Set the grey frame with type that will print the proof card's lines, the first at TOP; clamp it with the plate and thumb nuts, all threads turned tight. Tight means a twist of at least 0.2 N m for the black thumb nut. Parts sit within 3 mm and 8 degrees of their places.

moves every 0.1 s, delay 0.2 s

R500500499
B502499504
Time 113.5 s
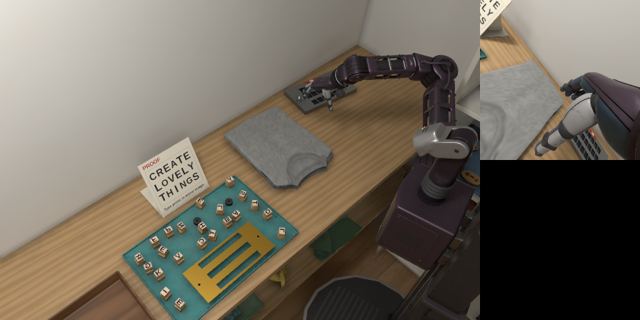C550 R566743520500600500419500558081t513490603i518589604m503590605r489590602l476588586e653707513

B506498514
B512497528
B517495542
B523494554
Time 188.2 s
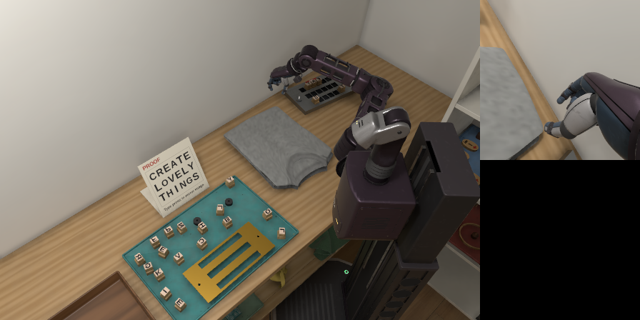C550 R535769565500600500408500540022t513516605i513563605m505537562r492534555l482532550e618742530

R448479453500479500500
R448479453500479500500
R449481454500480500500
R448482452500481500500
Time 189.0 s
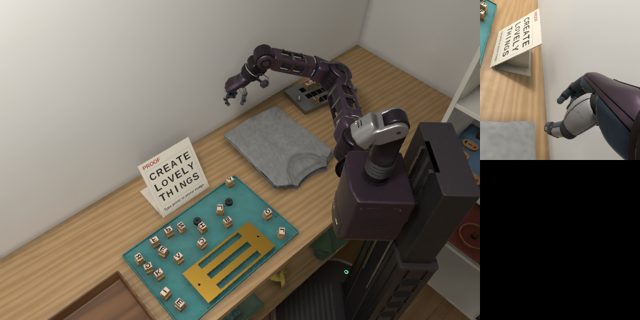C550 R495754529501600500401501487022t513516605i513563605m505537562r492534555l482532550e582732538

R460491441500483500500e451486486
R464494438500485501500
R467497435500485501500
R471499434500486500500
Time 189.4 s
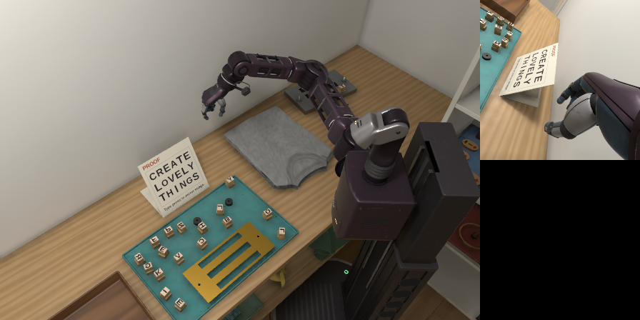C550 R478750508501600500407500464022t513516605i513563605m505537562r492534555l482532550e562728535

R474501433500487500500
R477504431500488501500
R480507430500489501500e461497470
R482510431500490501500e465497469
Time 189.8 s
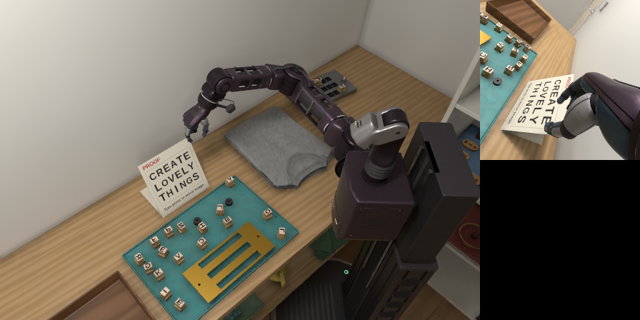C550 R466750483501600500415501447022t513516605i513563605m505537562r492534555l482532550e544725526

R484513431500491501500
R487517432500491501500
R489520431500492500500
R491523432500493500500
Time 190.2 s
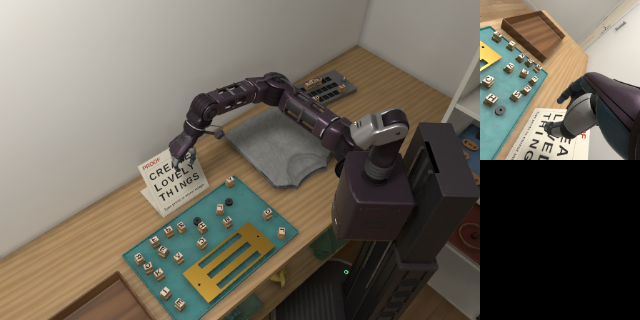C550 R458754457500600500423500436022t513516605i513563605m505537562r492534555l482532550e529724514

R493524432500494500500
R496526432500495501500
R498527432499496501500
R500528433499496501500
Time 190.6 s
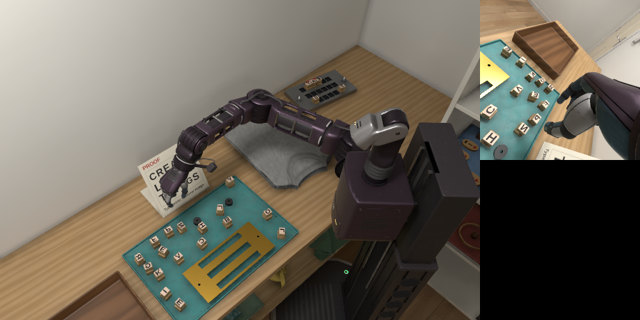C550 R455762434501600501429501430022t513516605i513563605m505537562r492534555l482532550e516727498

R501528434500496501500e486511450
R503529434500497501500
R505529435500497501500
R508533436
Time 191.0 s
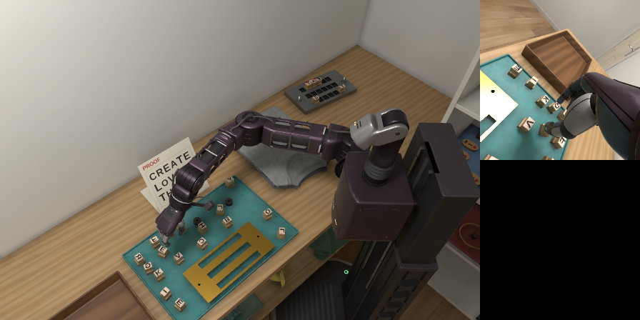C550 R454774405501600500433501426022t513516605i513563605m505537562r492534555l482532550e509732479

R508535440500498501500
R508534450
R507529462
R506521475
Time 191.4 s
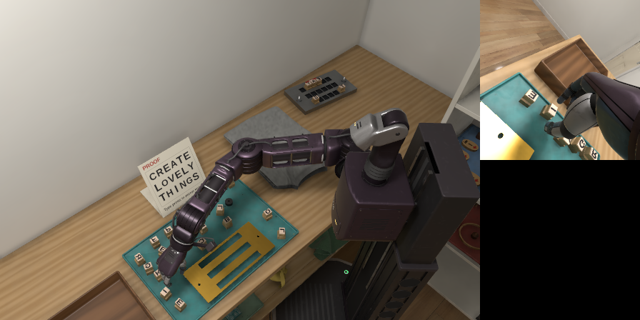C550 R456785383501600500435501424022t513516605i513563605m505537562r492534555l482532550e507739457

R504513485
R502506493
hold
hold
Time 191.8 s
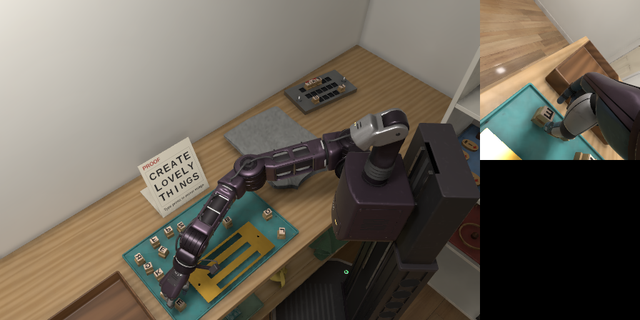C550 R458795371500600500436500423022t513516605i513563605m505537562r492534555l482532550e509744446

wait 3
R502499500
hold
R502500500
hold
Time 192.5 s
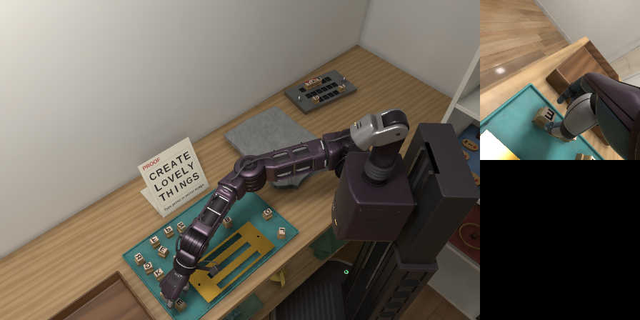C550 R458795371500600500436500423022t513516605i513563605m505537562r492534555l482532550e509745445

hold
R501506500t500505500i500496500e500499499
R501512500500499500500
R501514499t500505500i500496500
R502512499t500505500i500496500
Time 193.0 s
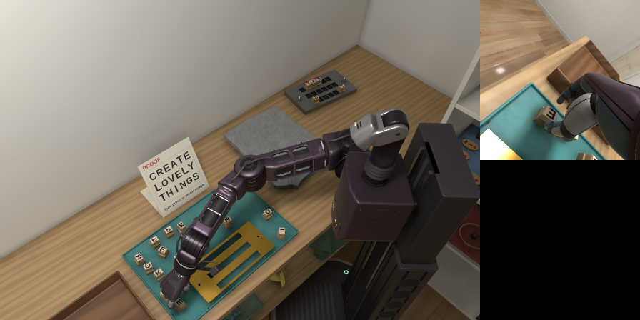C550 R458796371500600500436500423019t513518605i513561605m505537562r492534555l482532550e509745445

Rt500505500i500496500
R501502500t500505500i500496500
Rt500504500i500496500
Rt500505500i500496500
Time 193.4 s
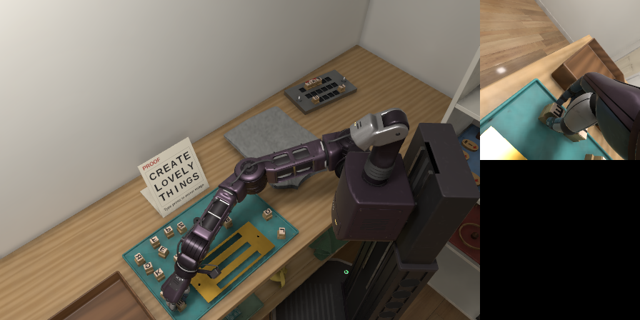C550 R458800371500600500436500423010t513524605i513557605m505537562r492534555l482532550e509747445

Rt500505500i500495500
Rt500503499i500497499
R501495500t501507497i501493497m500500498r500500498l500501499
R501490500m500500497l501500498
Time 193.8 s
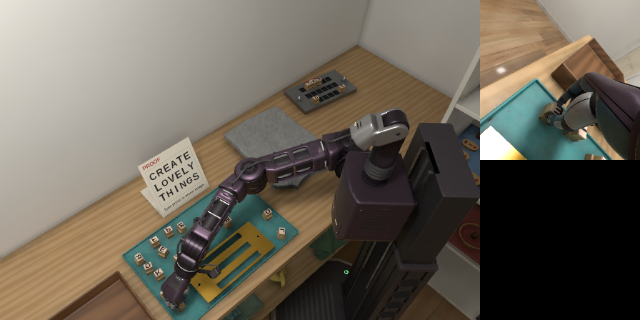C550 R458800371500600500436500423006t513527605i513554606m505537562r492534555l482532550e509747445

R501483500t501509497i501492498r500500497
R501478499m500500497l501500498
R501474499m500500497r500500498l500500498
R501476500t500508498r500500498
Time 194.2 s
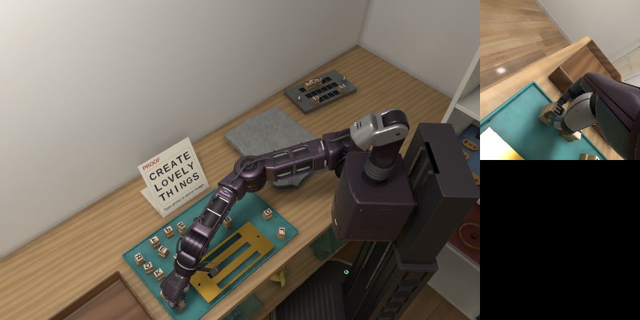C550 R458796371500600500436500423005t513527604i513554605m505537560r492534553l483533548e509745445

R501484500m500500497r500500498l500500498
hold
Rm500500498r500501498l500501499
hold
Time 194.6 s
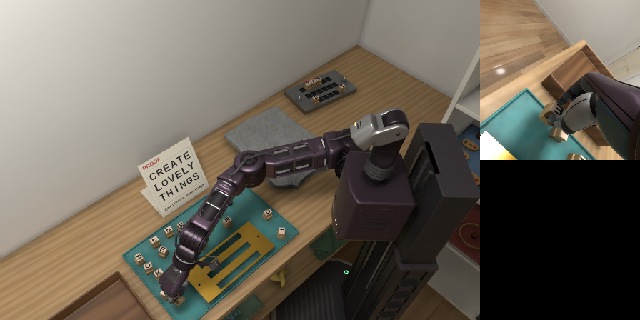C550 R458788371500600500436500423005t513527604i513554605m506537556r492534550l482533546e508741446

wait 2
R500493505m500501499r500501499l500501499
R499487511
R497483523
R495483535500501500500
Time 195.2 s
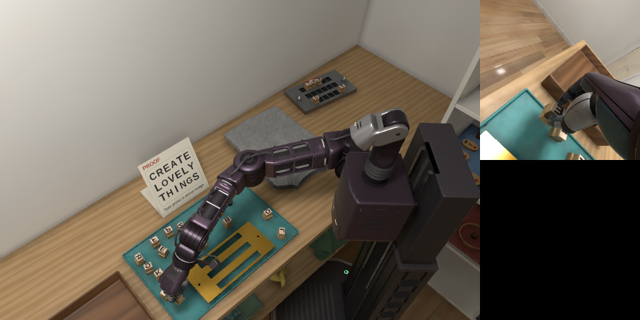C550 R458788372500600500436500423005t513527604i513554605m506537555r492535549l482534545e508740447

R493479550e496486547
R493475560500502499500
R495472566500503499500
R497472567500503499500
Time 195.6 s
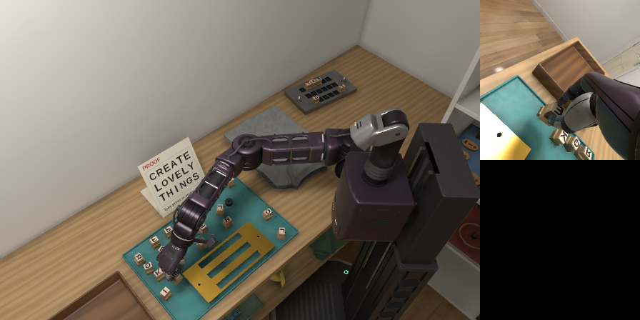C550 R456780387500600500435500424006t512527604i513554605m506538554r492536548l482535544e507737459

R499472568500503500500
R501473568500504500500e516487555
R503473567500504499500e519487551
R505474567501505499500e523487549
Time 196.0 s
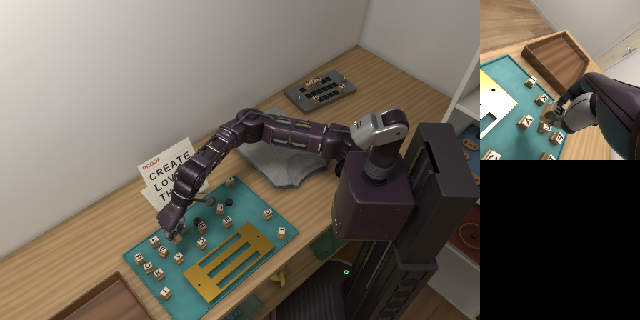C550 R455769413500600499432499426006t512527604i513554605m506538554r492536548l482535544e509732481

R507475567500506499500
R510477568500506500500
R512478568500507500500
R514479569501508499500
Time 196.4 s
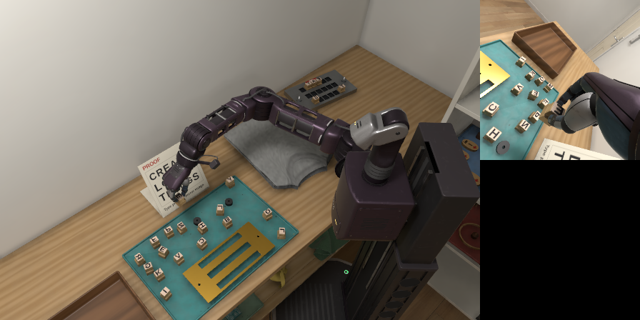C550 R456761436500600499428500431006t512527604i513554605m506538554r492536548l482535544e518727501

R516482568501509499500
R518484568501510499500e538495535
R521488568500511500500
R523490568500512500500
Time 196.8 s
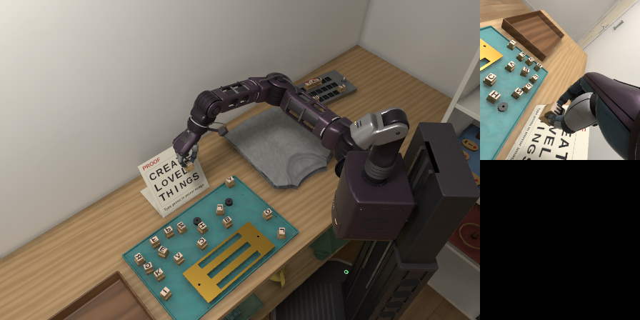C550 R463753466500600499420500440006t512527604i513554605m506538554r492536548l482535544e531726517

R525495567500513499500
R527497566501514499500
R531501565501515499500
R534503563501515500500
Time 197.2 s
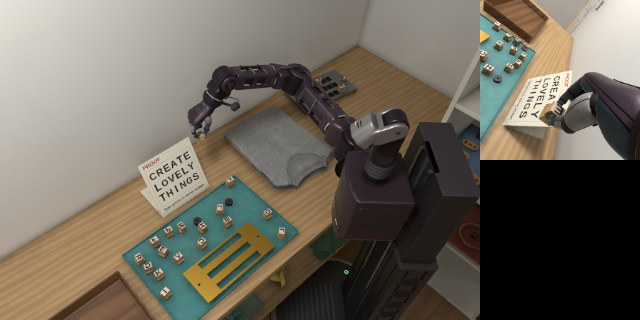C550 R470749489500600499413499451006t512527604i513554605m506538554r492536548l482535544e547726529

R537506560500517500500
R540508558500518500500
R544511554500519499500
R547513552500519499500
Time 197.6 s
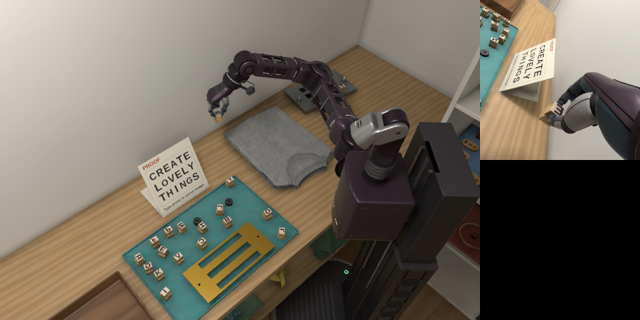C550 R483751514500600499404499471006t512527604i513554605m506538554r492536548l482535544e566730536

R550515550501520500500
R550516547501520500500
R551518545500520499500
R551518545500521499500
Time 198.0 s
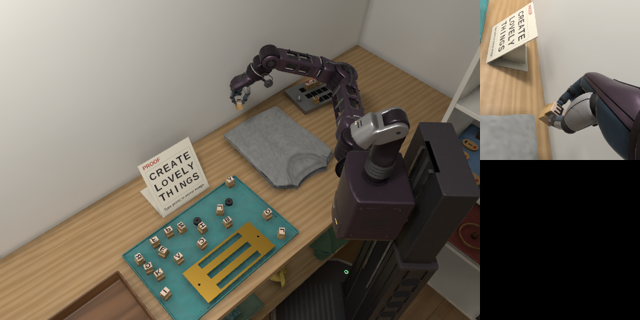C550 R501756535499600499400499496006t512527604i513554605m506538554r492536548l482535544e588733538

R551520545500521499500
R552521545500521500500
R551521544500521500500
R551521544501521500500
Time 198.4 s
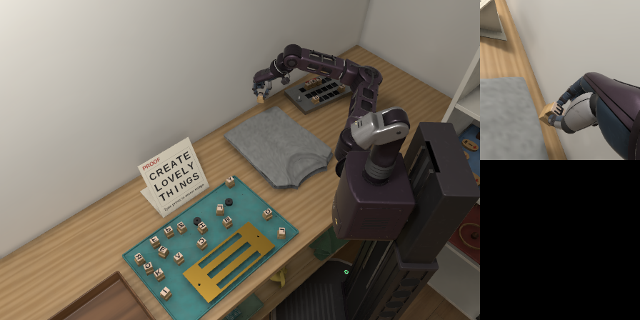C550 R524764555500600499404500527006t512527604i513554605m506538554r492536548l482535544e608734535

R551522543501521499500
R550522544500521499500e520524488
R546522548500521499500e510527493
R541522552500521500500
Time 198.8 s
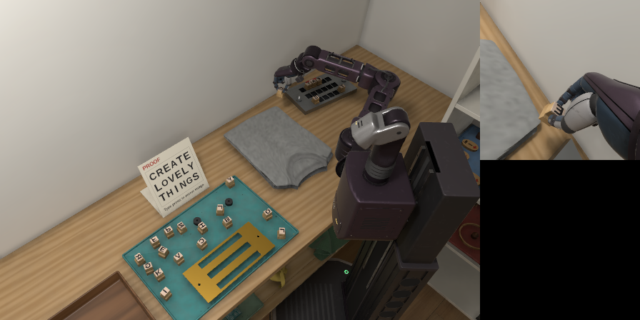C550 R541771570499600500413500550006t512527604i513554605m506538554r492536548l482535544e622734529

R537523555501521499500
R533523554501520499500
R527521548501517499500
R521518539501514500500
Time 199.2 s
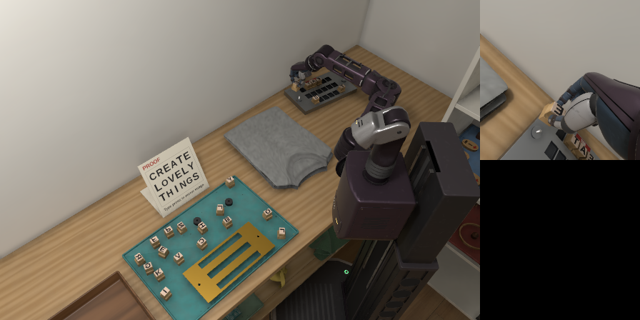C550 R561781592500600499433501574006t512527604i513554605m506538554r492536548l482535544e624741527

R514513526501510500500
R508508516502506499500
hold
R499500502
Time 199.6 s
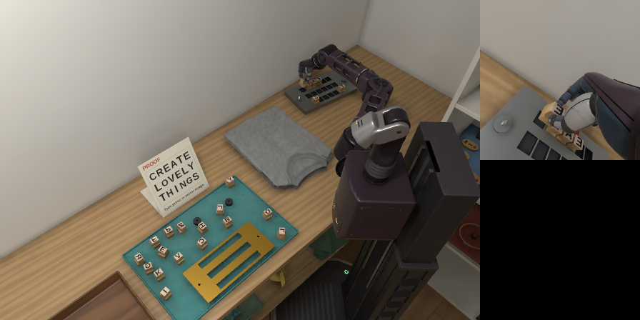C550 R569788606499600499447501585006t512527604i513554605m506538554r492536548l482535544e618742530

hold
R499499499500500500500
hold
R499500498501501501500
R499501496502503501500
R498504495502503501500
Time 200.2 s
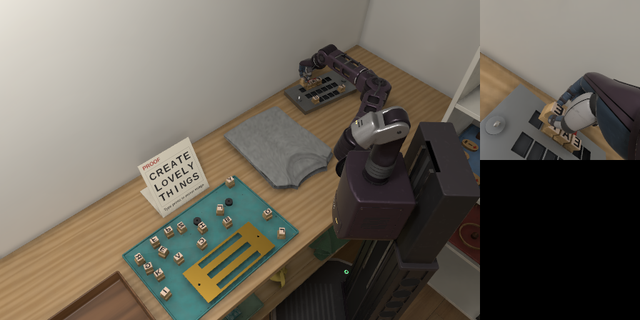C550 R570789608500600500448500585006t512527604i513554605m506538554r492536548l482535544e617742531

R498508496501503501500
R498512497
R499514498t502507499i501491498
R500513498501500500500
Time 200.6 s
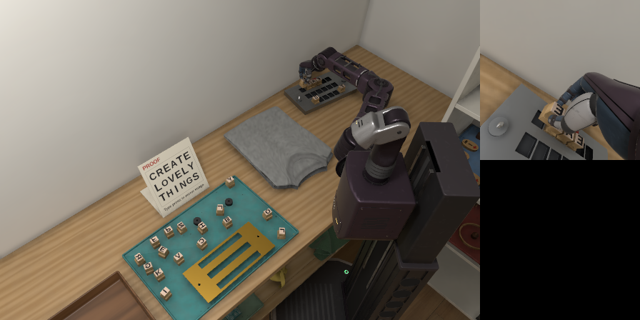C550 R569790607499600502451498587006t512527604i513554605m506538554r492536548l482535544e619742530

R499511499
R499509499t500509498i501492498
R499507499
R499506498
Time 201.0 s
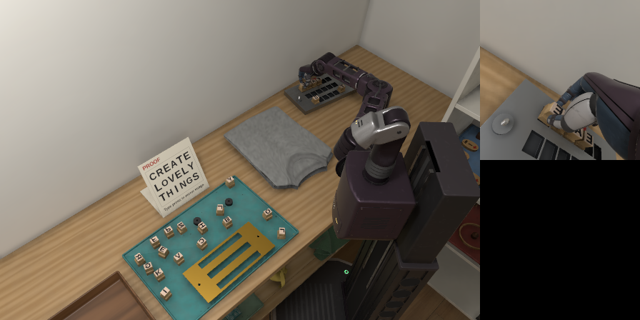C550 R569796607498600503451497587006t513527605i513553605m506538554r492536548l482535544e619744530

R499504498
hold
Rt503507498
hold
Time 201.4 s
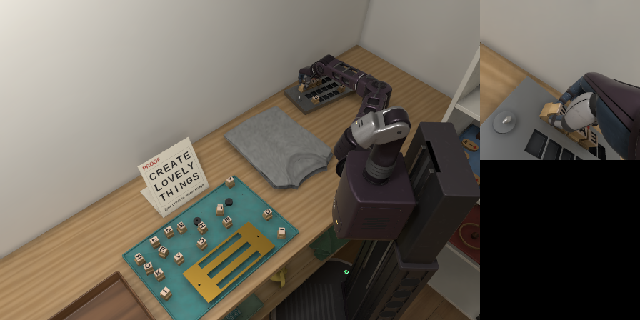C550 R569798607498600503451497587006t512528605i513554606m506538554r492536548l482535544e618745530

hold
R498493499
R498485499
R498479498
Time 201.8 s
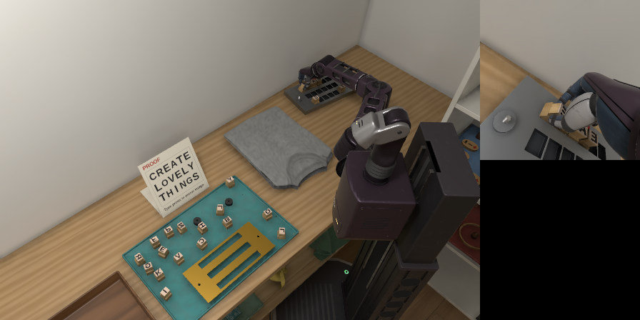C550 R570798607498600503451497587005t512528605i513554606m506538554r492536548l482535544e618745530

R499479498e501498500
R500485499
hold
hold
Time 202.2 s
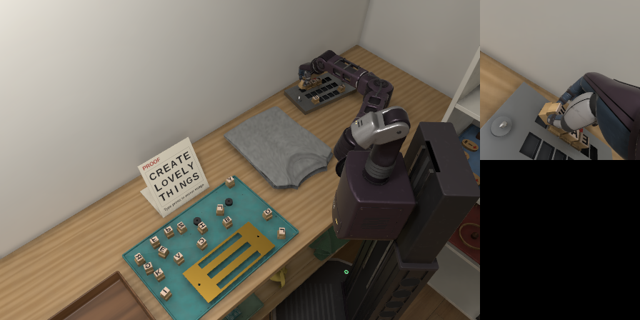C550 R569793606498600503451497587006t514527605i513554606m506538554r492536548l482535544e619743529

hold
Rt499508498
hold
R498499498
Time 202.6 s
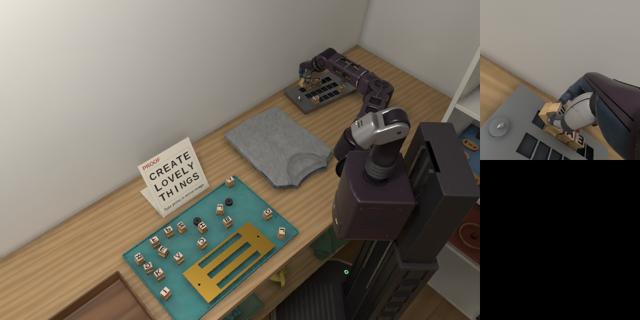C550 R569790607498600503451497587006t514527605i513554606m506538554r492536548l482535544e619743529

R498500497
hold
hold
R499499499
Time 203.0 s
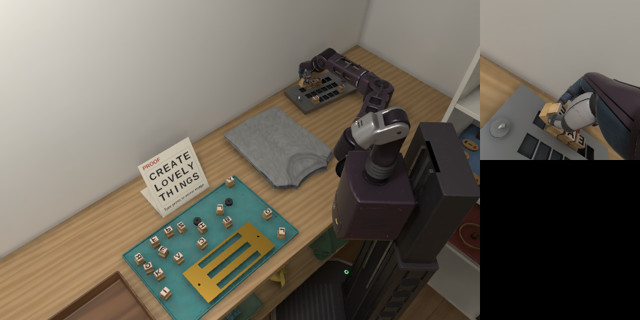C550 R569790606498600503451497587006t512527605i513554606m506538554r492536548l482535544e619743529

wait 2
R499499499502500497500
R498499498504499493500
R496498498508499486500
R495498498511499482500
R496498498511499483500
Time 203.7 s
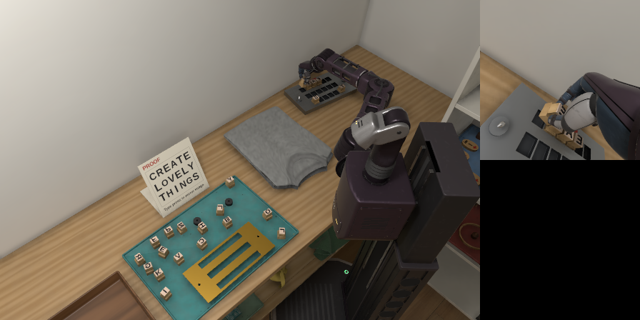C550 R569790606504600506451497587006t512527605i513554606m506538554r492536548l482535544e619742530

R497499498508499488500
R498499499504499494500
hold
hold
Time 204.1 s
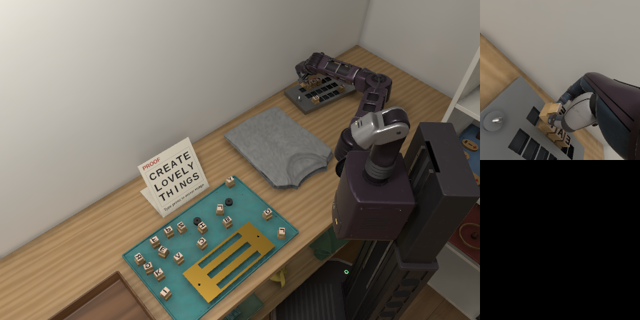C550 R568790606523595518449496586006t512527605i513554606m506538554r492536548l482535544e618738531

hold
R500500498
R500503498500500499500
R500505498500499499500
R499506499
R499506499
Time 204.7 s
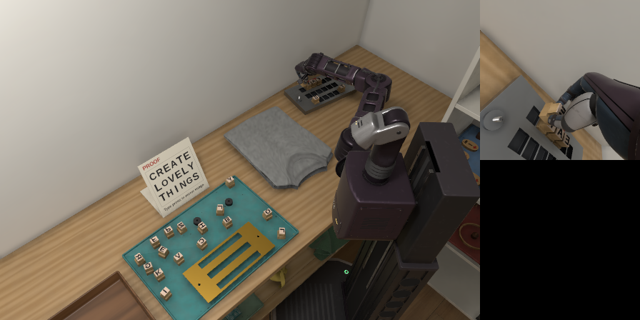C550 R569790606524595519449496586006t512527605i513554606m506538554r492536548l482535544e617738531

R499506499
R499506499
R500506499
R500506499
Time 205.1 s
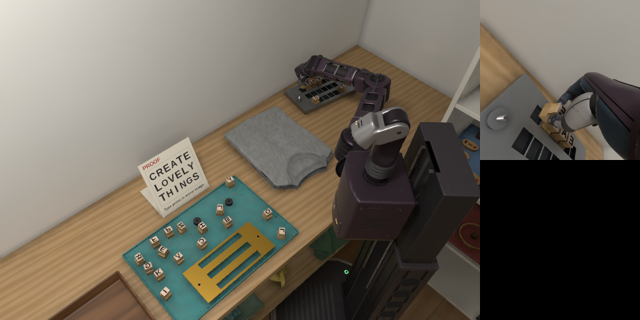C550 R569793606525595519448497585006t512527605i513554606m506538554r492536548l482535544e617738531

R500505499
R499506499
R499506499
R499506499
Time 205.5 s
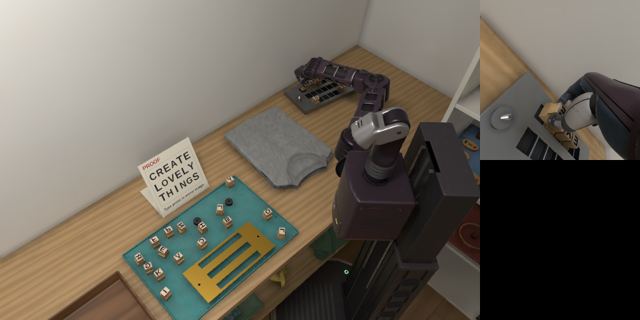C550 R569795606525595519448497585006t512527605i513554606m506538554r492536548l482535544e616739531

R500505498
R500506498
R500506499
R499504500
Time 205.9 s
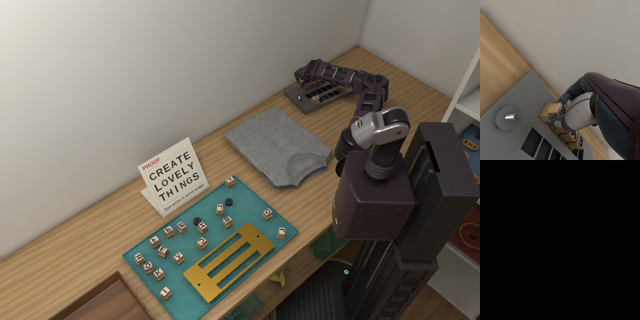C550 R569797606525595519448497585006t512527605i513553606m506538554r492536548l482535544e616739531

R499502499
hold
hold
R499499499t501507498
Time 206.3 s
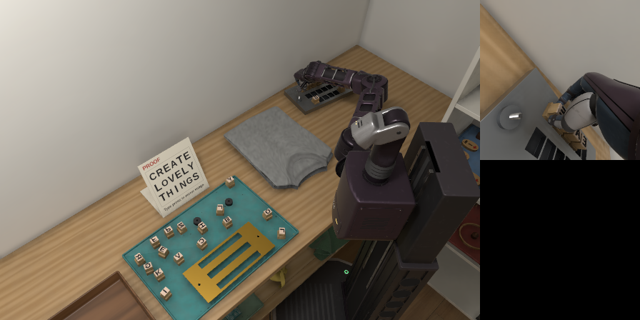C550 R569799606525595519448497585006t512527605i513553606m506538554r492536548l482535544e616740532

R499498499t501503499i501496499
R499495499t500499500i500501500
R500490499t500498500i500503500
R500484499t500496500i500505500
R499479498t500488499i500511499m500499502r500500501l500500501
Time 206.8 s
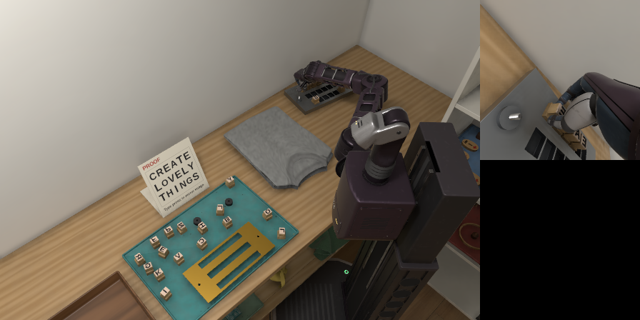C550 R569799606525595519448497585007t512526605i513554606m506538554r492536548l482535544e616740532

R497479494500498500500t500490500i500507500m500500505r500500503l500500503e505499498
R494483488499496500500t500493500l500498504
R488490477499491500500t500498500m500500505r500498505
R482496466499487501500i500499500m500499504l500500502
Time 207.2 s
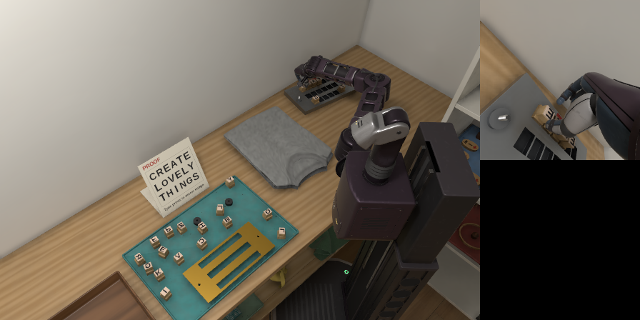C550 R568792606525595519447497585020t512517605i513563605m506537556r492536549l482535545e617738531

R475499452499482501500l501500501
R469500443498478501500r500500502l501500501e514502492
R461499440498474501500l501499502
R454500444497473502500l500500501
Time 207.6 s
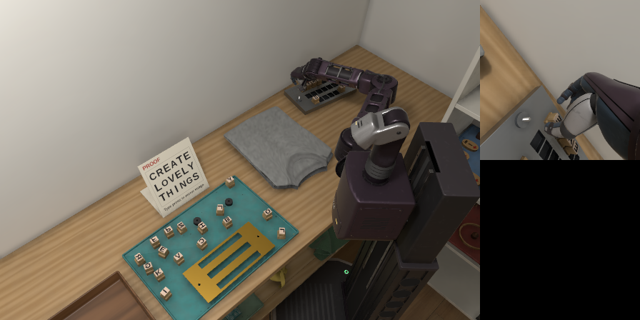C550 R562790594520595522434497575022t512515605i513563606m506537561r492534554l482533548e623738528

R450501449497473501500l500500501
R447500451496472501500
R447500452496471501500e474499513
R448500452496471501500e471501513
